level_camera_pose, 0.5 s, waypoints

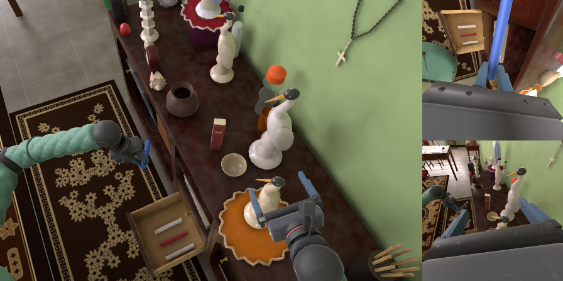R 204 705 274, -18 37 91, 93 -24 28, 110. L -175 1123 522, 44 90 -3, 88 -43 22, 21. Camera 1937, 6 87 48, 100 -7 0
R551676319482537591593476528110 L456781380544590497588457522021

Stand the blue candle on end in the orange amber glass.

R551676318482537591593476528110 L483743396549587488571469563000
